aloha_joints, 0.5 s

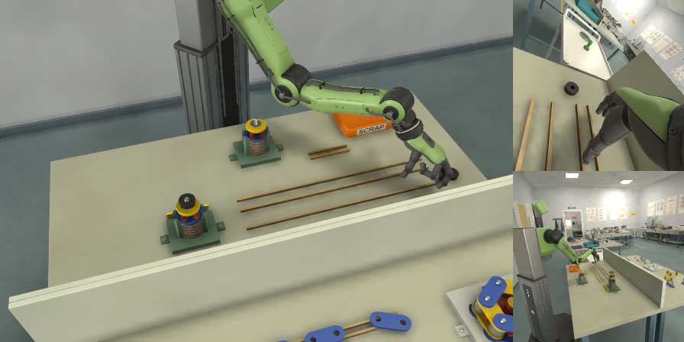R joints 33 1 73 -68 -14, 667 -173 857, 4 -16 -99, 98 19 1, 73, tips 15 3 126, 23 89 126, 6 92 125, -10 40 66. Torso joints 727. Base. Camera 756 -1096 1749, -38 58 -72, 85 53 -1
[0.572, 0.014, 1.279, -1.181, -0.247, 0.76, 0.015, 0.003, 0.126, 0.023, 0.089, 0.126, 0.006, 0.092, 0.125, -0.010, 0.040, 0.066, 0.727, 0.000, 0.000, 0.000]

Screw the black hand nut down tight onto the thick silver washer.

[0.821, -0.107, 0.809, -0.954, -0.500, 0.64, 0.015, 0.003, 0.125, 0.024, 0.083, 0.126, 0.006, 0.081, 0.125, -0.010, 0.040, 0.065, 0.727, 0.000, 0.000, 0.000]
